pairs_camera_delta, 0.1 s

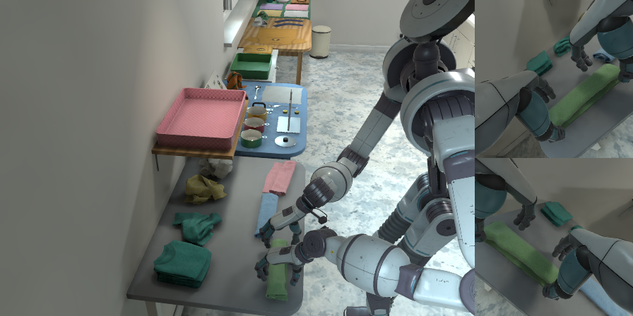R 161 313 1495, -2 82 57, -100 0 -3, 74, tips 21 11 153, 30 106 154, 6 106 154. L 141 402 1364, -2 83 55, 95 19 -25, 75, tips 21 -10 153, 30 -105 154, 6 -106 154. Base. Camera 1892, -1 -83 -56

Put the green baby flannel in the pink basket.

R: position x=-2 y=+9 z=+8 rotation rx=-0.1 ry=+0.2 rz=-0.2 grip=+1 thumb thumb_x=+0 thumb_y=+0 thumb_z=+0 index index_x=+0 index_y=+0 index_z=+0 middle middle_x=+0 middle_y=+0 middle_z=+0 | L: position x=-1 y=+10 z=+7 rotation rx=+0.0 ry=-0.1 rz=-0.4 grip=+1 thumb thumb_x=+0 thumb_y=+0 thumb_z=+0 index index_x=+0 index_y=+0 index_z=+0 middle middle_x=+0 middle_y=+1 middle_z=+0
